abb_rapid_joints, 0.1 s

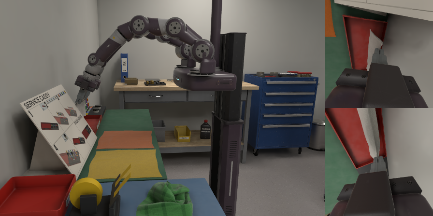R joints -8 56 15 66 -11 19 -72, 655 -118 151, 42 0 -91, 91 0 42, 3. L joints -14 51 22 59 -13 23 113, 653 68 169, 43 -1 -90, 90 -2 43, 2. Torso joints 846. Base. Camera 389 1393 431, -12 -97 -22, -99 12 1
T_ROB_R: MoveAbsJ [-8.2,55.7,15.1,65.8,-11.0,19.2,-72.1], vmax, fine, tool0;
T_ROB_R: g_MoveTo 3.0;
T_ROB_L: MoveAbsJ [-13.5,51.4,22.1,59.2,-13.5,22.9,113.4], vmax, fine, tool0;
T_ROB_L: g_MoveTo 2.2;
Set_torso [846.4];
Set_base [0.0,0.0,0.0];

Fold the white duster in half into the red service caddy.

T_ROB_R: MoveAbsJ [-7.8,59.5,13.9,61.1,-12.7,17.8,-70.9], vmax, fine, tool0;
T_ROB_R: g_MoveTo 0.7;
T_ROB_L: MoveAbsJ [-13.2,55.6,20.6,54.3,-15.5,21.9,114.8], vmax, fine, tool0;
T_ROB_L: g_MoveTo 1.8;
